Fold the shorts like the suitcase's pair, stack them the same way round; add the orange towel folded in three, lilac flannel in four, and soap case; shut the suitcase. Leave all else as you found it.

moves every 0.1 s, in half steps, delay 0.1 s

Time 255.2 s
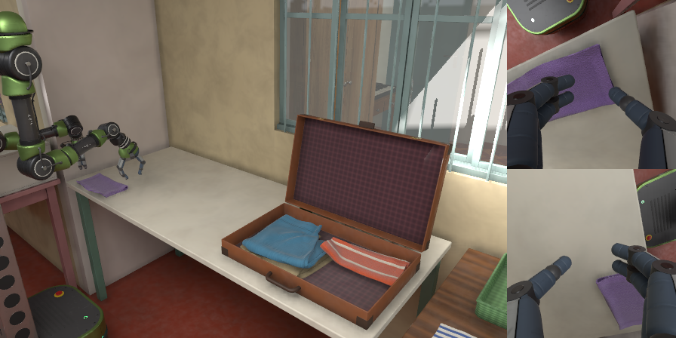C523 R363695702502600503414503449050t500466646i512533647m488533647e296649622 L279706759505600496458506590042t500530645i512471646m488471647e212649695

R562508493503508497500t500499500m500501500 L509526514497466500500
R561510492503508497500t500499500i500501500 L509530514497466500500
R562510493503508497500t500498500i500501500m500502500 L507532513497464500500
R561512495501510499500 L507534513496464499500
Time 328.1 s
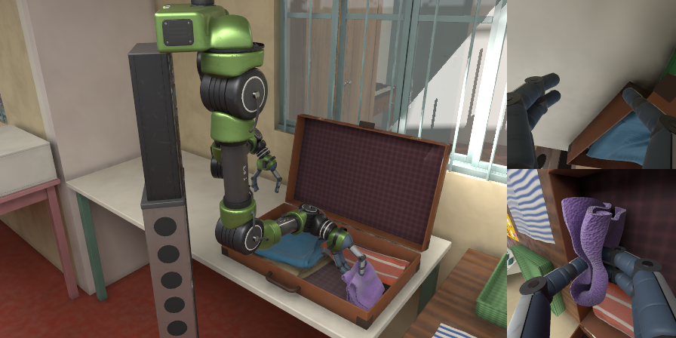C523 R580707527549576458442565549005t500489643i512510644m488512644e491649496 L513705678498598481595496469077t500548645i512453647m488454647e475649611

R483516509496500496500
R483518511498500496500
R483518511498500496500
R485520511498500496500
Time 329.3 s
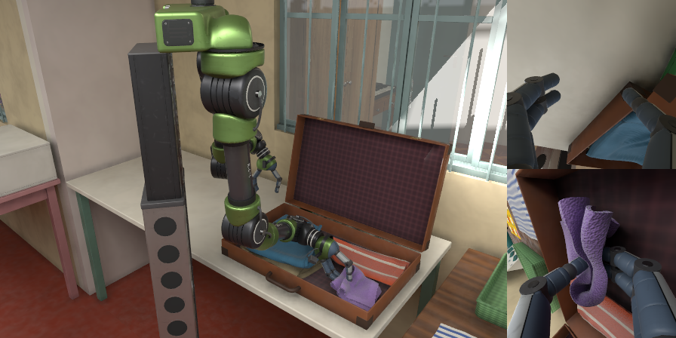C523 R573718533554571454446571546005t500489643i512510644m488512644e495648502 L513705678498598481595496469077t500548645i512453647m488454647e475649611

R489518507498500498500
R492514503498500498500
hold
hold
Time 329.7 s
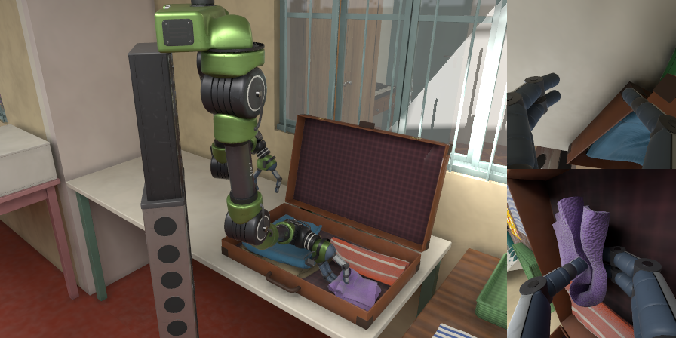C523 R571721535555569453447572545005t500489643i512510644m488512644e496648505 L513705678498598481595496469077t500548645i512453647m488454647e475649611

R498500498
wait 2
R498498498502500500500t500523487i500483492m500482492
R498496498502500502500t500511495i500493497m500492497
R496494498504500502500t500496501i500505501m500504501
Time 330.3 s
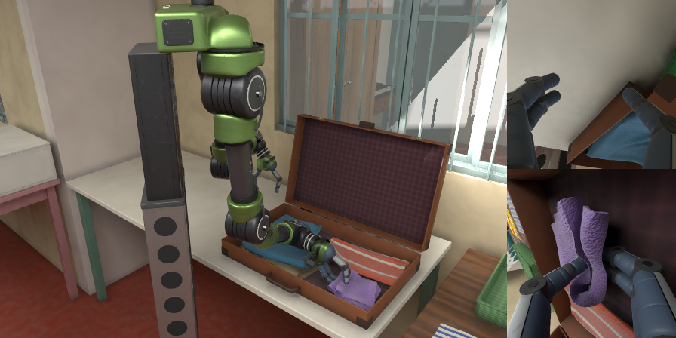C523 R571721535554570454447571546007t500488643i512511645m488512645e496648505 L513705678498598481595496469077t500548645i512453647m488454647e475649611

R496494500504500502500t500490503i500509502m500508502
R496494500504498502500t500487503i500513502m500511502
R496496500502498504500t500489502i500509501
R494496500504500504500t500492500i500507500m500507500
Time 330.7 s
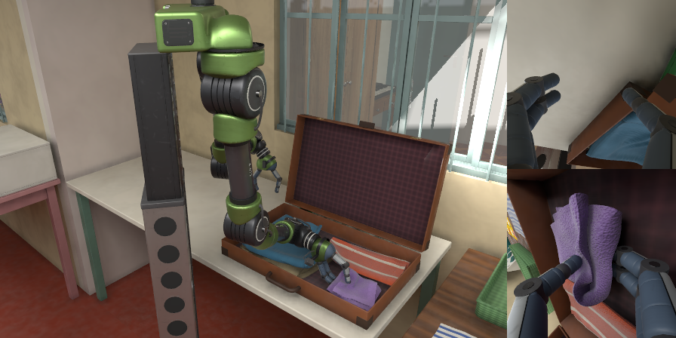C523 R571720535553572455445569547029t500476646i512522646m488522647e495648503 L513705678498598481595496469077t500548645i512453647m488454647e475649611

R494496500506500506500t500497500i500503500
R492498501509500511500t500497500i500504500m500504500
R490498503511500513500t500498500
R488498505513500515500
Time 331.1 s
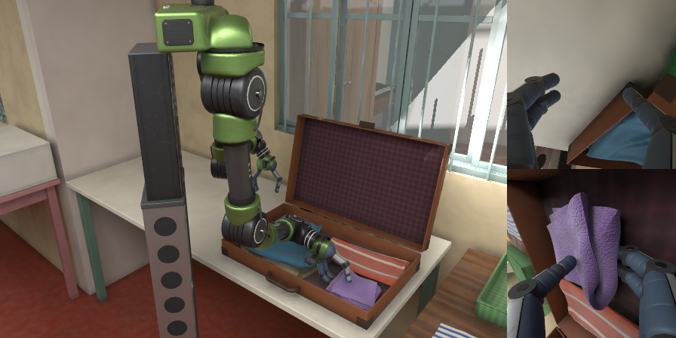C523 R570720536549577459441564550038t500472646i512527646m488527647e494649501 L513705678498598481595496469077t500548645i512453647m488454647e475649611

R485496507515500517500
R483496509515500517500
R481498509515500517500
R481500509515500517500
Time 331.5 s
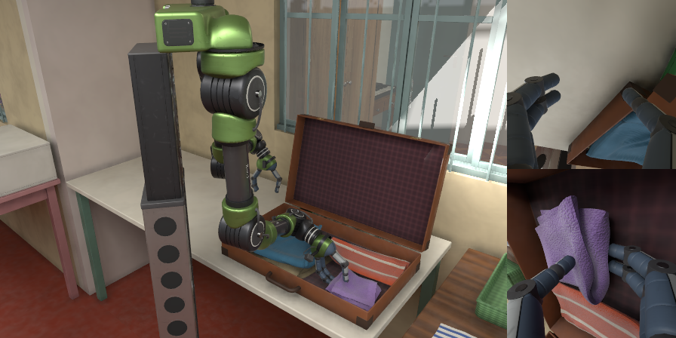C523 R567720538540585466435553555039t500471646i512528646m488527647e492649497 L513705678498598481595496469077t500548645i512453647m488454647e475649611

R481498509515500517500
R481496511515500515500
R479496511513500515500
R481496511513500515500
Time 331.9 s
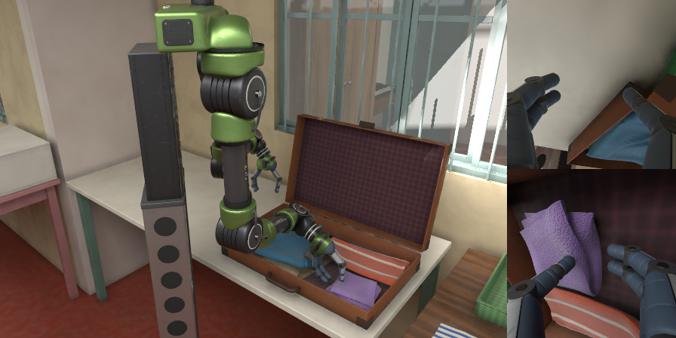C523 R563720540530592475430539560040t500471646i512528646m488527647e491649495 L513705678498598481595496469077t500548645i512453647m488454647e475649611

R481496509513500515500i500501500m500501500
R483494509513500515500
R483492507511500515500
R488488505511500513500
